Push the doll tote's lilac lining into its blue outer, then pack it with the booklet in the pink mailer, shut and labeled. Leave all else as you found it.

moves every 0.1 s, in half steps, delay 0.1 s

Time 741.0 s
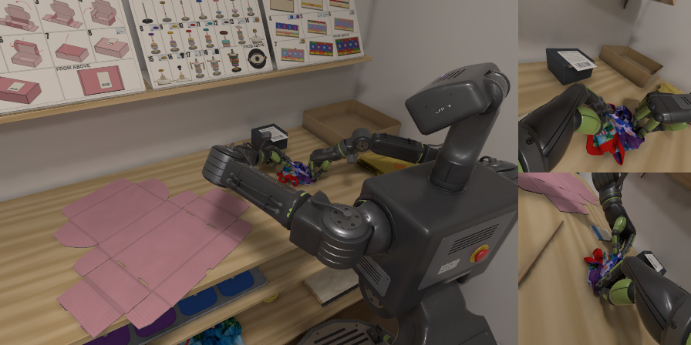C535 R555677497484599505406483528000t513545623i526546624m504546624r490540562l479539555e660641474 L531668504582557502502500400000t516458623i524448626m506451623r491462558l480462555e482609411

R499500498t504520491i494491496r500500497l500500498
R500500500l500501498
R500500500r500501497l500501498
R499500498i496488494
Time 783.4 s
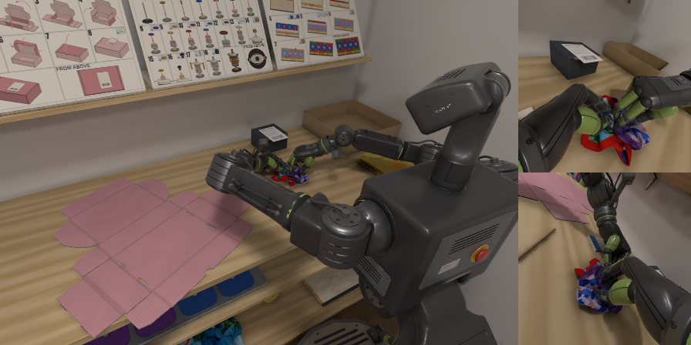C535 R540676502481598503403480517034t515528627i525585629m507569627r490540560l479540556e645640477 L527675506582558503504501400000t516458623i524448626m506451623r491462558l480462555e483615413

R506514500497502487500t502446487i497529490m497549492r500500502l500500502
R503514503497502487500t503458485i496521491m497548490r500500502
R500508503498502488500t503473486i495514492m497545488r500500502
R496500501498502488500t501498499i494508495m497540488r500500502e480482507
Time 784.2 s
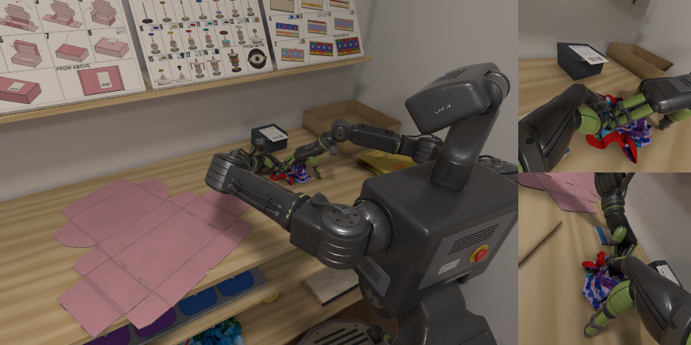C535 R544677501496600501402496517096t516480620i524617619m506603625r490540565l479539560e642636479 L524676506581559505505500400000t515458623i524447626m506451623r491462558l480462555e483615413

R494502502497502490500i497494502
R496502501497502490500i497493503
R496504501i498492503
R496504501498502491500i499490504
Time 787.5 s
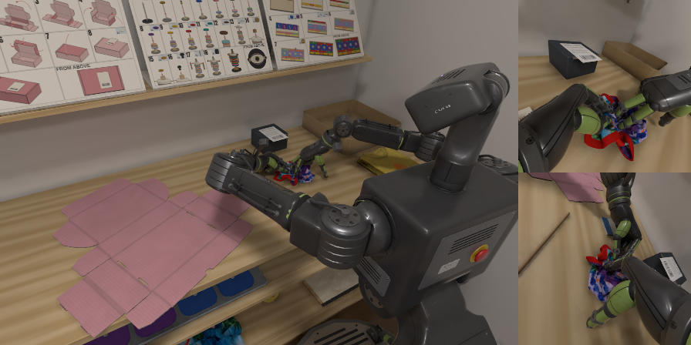C535 R552676500509600498402509518096t515488623i523603625m505607625r490540566l479539560e644632480 L529675505582557502502500400000t516458623i525448626m506451623r491462558l480462555e483615413

hold
R502494499i500503499m501498501
R502488499i500504499
R502480499500500503500m502498501
R504474499501500504500i500501499m501500500
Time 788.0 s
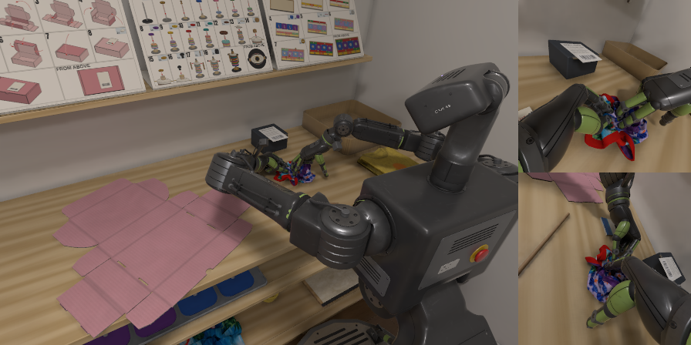C535 R552675500509600498402509518096t515488623i524605624m505605626r490540566l479539560e644632480 L529675505582557502502500400000t516458623i525448626m506451623r491462558l480462555e483615413

R507470499502500506500
R510468499502500506500m500501500
R517470499501500507500
R524476498501500510500m500501500
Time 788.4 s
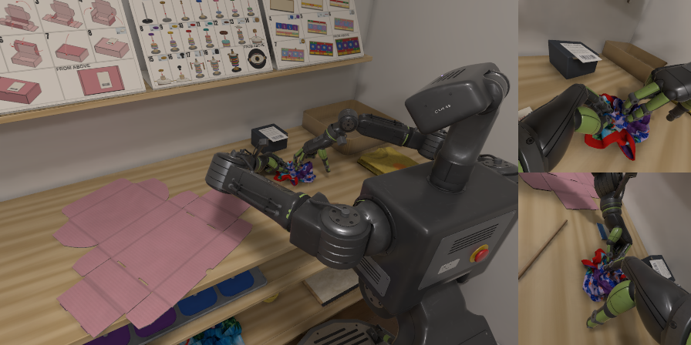C535 R554668500503600500402503518096t515488623i523602625m506606626r490540566l479539560e649630480 L529675505582557502502500400000t516458623i525448626m506451623r491462558l480462555e483615413

R531488497502500512500
R535494494503500510500
R535500494502500509500
R533502496501500507500
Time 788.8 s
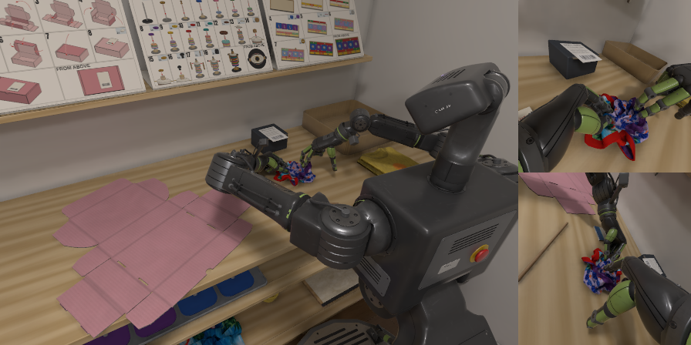C535 R560666500496600501402496518096t515488623i523602626m506606626r490540566l479539560e656631479 L529675505582557502502500400000t516458623i525448626m506451623r491462558l480462555e483615413

R526502497501500507500
R517502496
R507500496
R503498497
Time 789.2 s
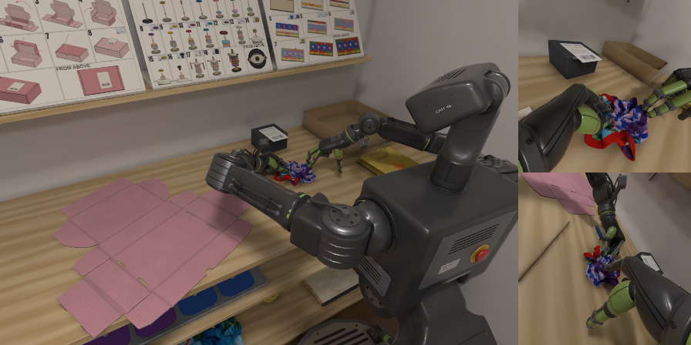C535 R564667499492600502402492519096t515488623i523602626m506606626r490540566l479539560e664633476 L529675505582557502502500400000t516458623i525448626m506451623r491462558l480462555e483615413

hold
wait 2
Rt518509502i501509497m500503499r500500501
Rt548539497i502519491m500515497r499500517l500499504
Rt558569479i503533480m499527492r496527548l496507529
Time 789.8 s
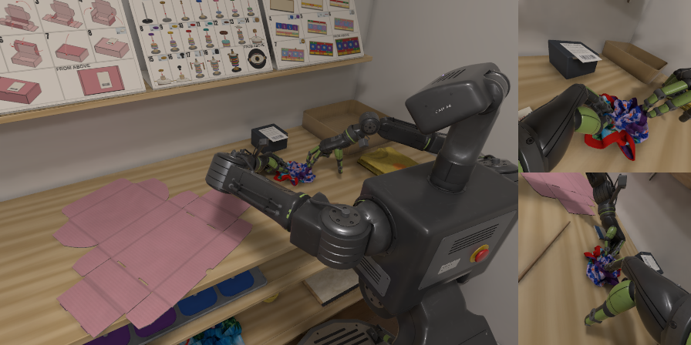C535 R564667499492600502402492518096t527493625i524606624m506608625r490540567l479539560e664633476 L529675505582557502502500400000t516458623i525448626m506451623r491462558l480462555e483615413

Rt535587460i502532477m498537482r491578546l488542544
Rt495579455i502523480r494597514l477574524
Rt478550470m499514489r496574483l483571498
Rt482520488m500508492l495542482
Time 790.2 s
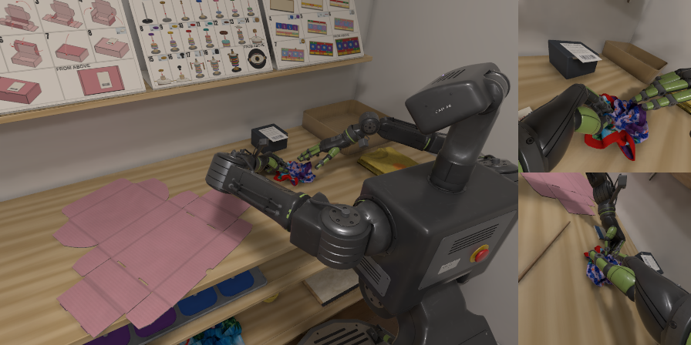C535 R564667499492600501402492518037t571592581i526641601m505647608r482626613l460596603e664633476 L529675505582557502502500400000t516458623i525448626m506451623r491462558l480462555e483615413

Rt490505499i500503496r500510490l501511491
Rt514491502i499498502m500493506r502496504l505498502
Rt519489501i498492508m499491509r502492508l504500501
Rt517489500i498492508m499491508r502491508
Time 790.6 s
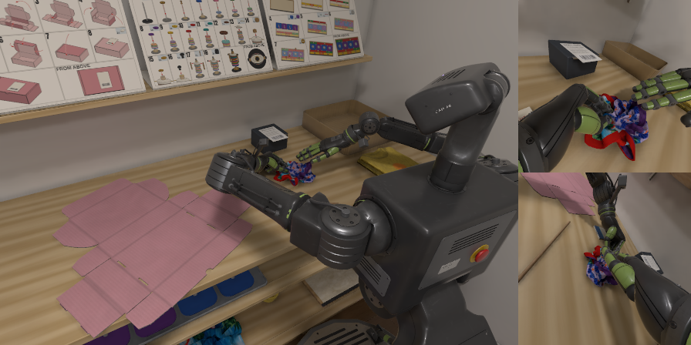C535 R564667499492600502402492518031t570595577i525637605m504646609r484639605l463615594e664633476 L529675505582557502502500400000t516458623i525448626m506451623r491462558l480462555e483615413

Rt513491499i498492507m500490508r501493506
Rt509493499i499494504m500490507r501495504
Rt507495499i500496503m500492505r501495503l500501499
Rt510491498i500498502m500495503r500497501
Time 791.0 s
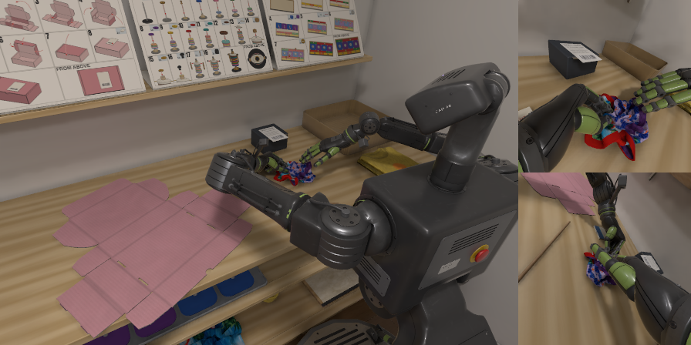C535 R564667499492600502402492518030t582587576i524628612m504635617r485631611l463617593e664633476 L529675505582557502502500400000t516458623i525448626m506451623r491462558l480462555e483615413

Rt511489498m500495502r500498501
Rt511489498m500496502r500499501
Rt511488497i500501499m500496501
Rt510488497m500496501
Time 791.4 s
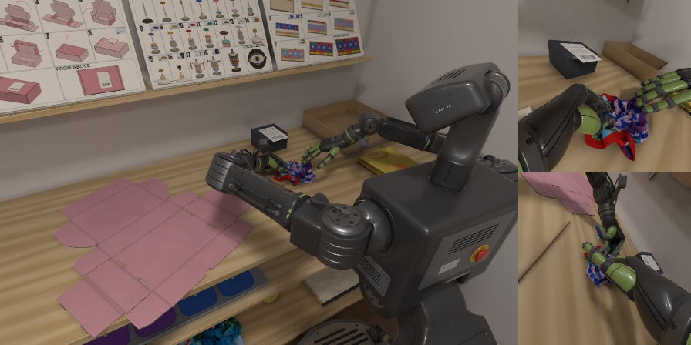C535 R564667499492600502402492518038t595575573i524625614m504629620r485628612l463617593e664633476 L529675505582557502502500400000t516458623i525448626m506451623r491462558l480462555e483615413

Rt509489497i500503498
Rt508489497m500498501
Rt508487496
Rt508486495i500500499m500499500
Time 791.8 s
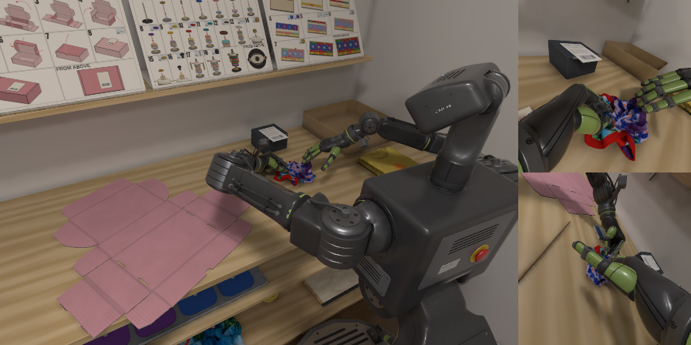C535 R564667499492600502402492518051t606560569i524628613m504626621r485628613l463617593e664633476 L529675505582557502502500400000t516458623i525448626m506451623r491462558l480462555e483615413

R506500495500500503500t506489496i500499500
R515502493501500504500t505488496i500499501
R524504491502500506500t505488495i500499501
R528506490501500507500t505487495i500500501e540500485
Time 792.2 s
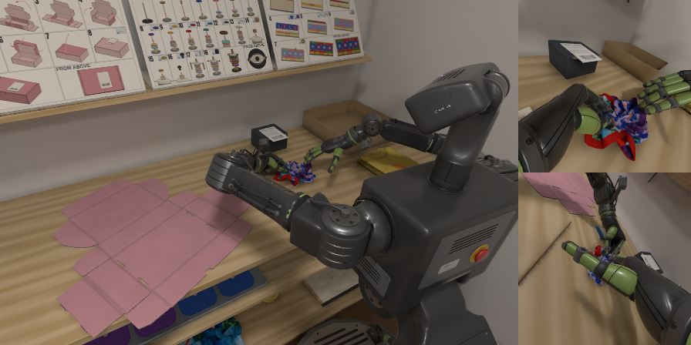C535 R567668498489599502402489518068t615543563i524627613m504625621r485628613l463617593e668634474 L529675505582557502502500400000t516458623i525448626m506451623r491462558l480462555e483615413

R524514488501500507500t505486494
R518520490502500506500t504487494
R513522494501500504500t503487494i500501499
R509522495500500503500t502487494
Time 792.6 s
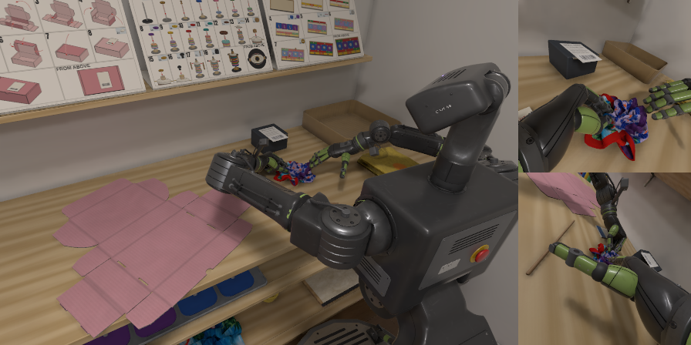C535 R571672496485599503403485518084t620526556i524625614m504625621r485628613l463617593e674635471 L529675505582557502502500400000t516458623i525448626m506451623r491462558l480462555e483615413

R505516496500500503500t501491496i500503498
R503510497
R502504499
Ri500500499
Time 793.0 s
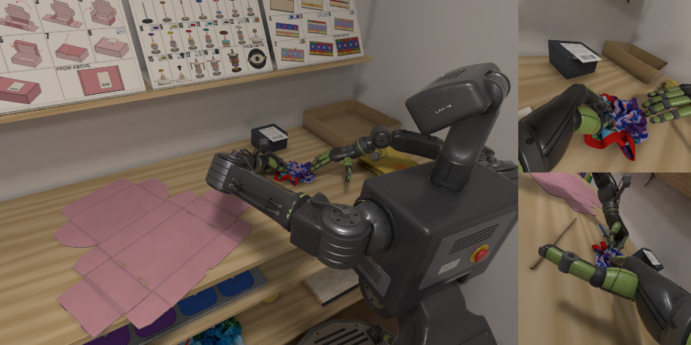C535 R572675496484599503403483518093t621518552i524627613m504625621r485628613l463617593e676636470 L529675505582557502502500400000t516458623i525448626m506451623r491462558l480462555e483615413

Ri500499500
Ri500499500
Ri500496503m500505498r501494503l501498502
Rr501493504l503494505
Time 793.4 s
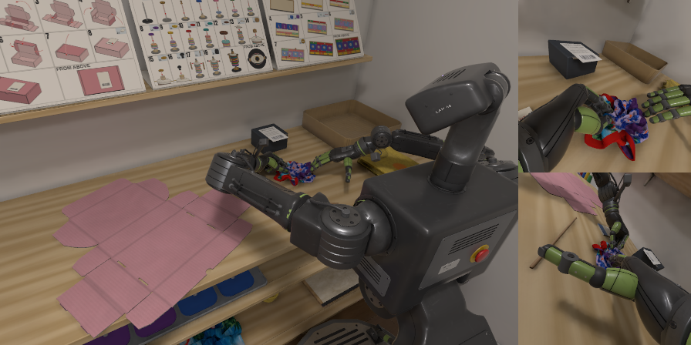C535 R572675496484599503403483518093t621517552i524626613m504625621r485628613l463617593e676636470 L529675505582557502502500400000t516458623i525448626m506451623r491462558l480462555e483615413

Ri499496503r501493503l503494505
Rl502495504
Ri499500500l501497502
Ri500501500l501496503
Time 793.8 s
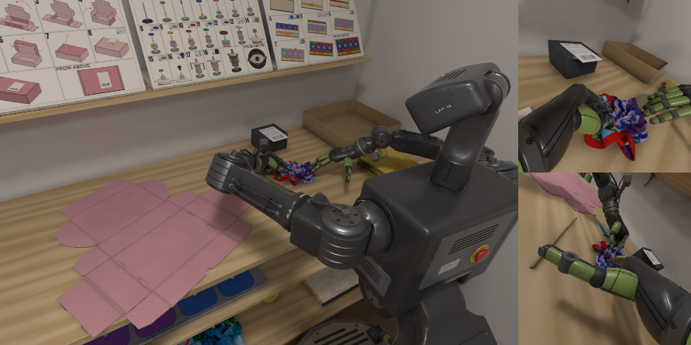C535 R572675496484599503403483518093t621517552i523622616m504630619r486619617l466610598e676636470 L529675505582557502502500400000t516458623i525448626m506451623r491462558l480462555e483615413

Rl500496503
Rl500497502
hold
hold
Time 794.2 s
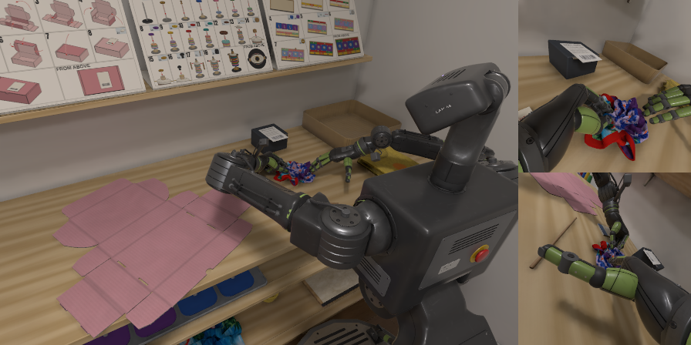C535 R572675496484599503403483518094t621517552i523623616m504630619r486619616l467604602e676636470 L529675505582557502502500400000t516458623i525448626m506451623r491462558l480462555e483615413

R506498498501500502500
R512500495
R518504493501500504500
R518506493501500507500
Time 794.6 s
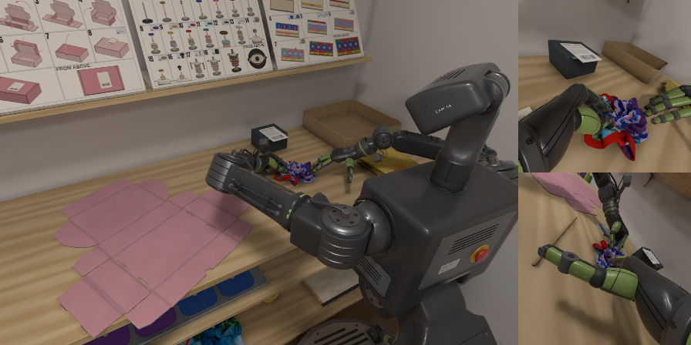C535 R574676496483598503403482518094t621517552i523623616m504630619r486619616l467604602e677636470 L529675505582557502502500400000t516458623i525448626m506451623r491462558l480462555e483615413

R515510496501500507500
R506516498502500506500
R494514500501500504500
R484510500500500503500
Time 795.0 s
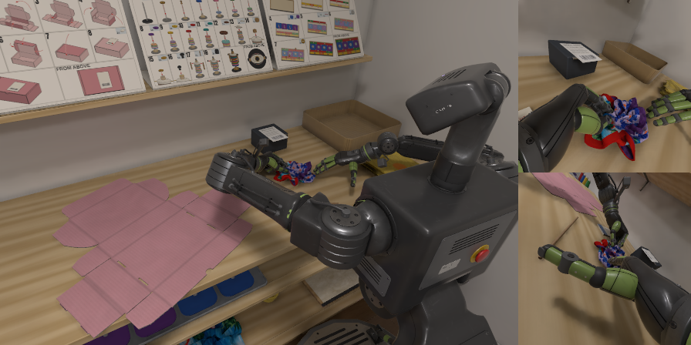C535 R576679495478597504404477518094t621517552i523623616m504630619r486619616l467604602e681637467 L529675505582557502502500400000t516458623i525448626m506451623r491462558l480462555e483615413

R479504502
R477502504
R477498504
R480498504
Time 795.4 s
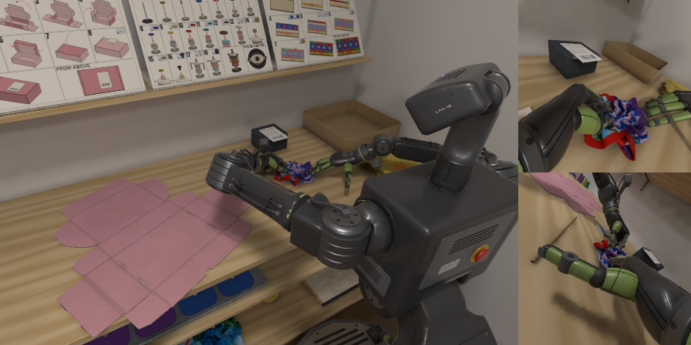C535 R571680496477597504404477518094t621517552i523623616m504630619r486619616l467604602e678639468 L529675505582557502502500400000t516458623i525448626m506451623r491462558l480462555e483615413

R484498500
R490498501
hold
R499498498
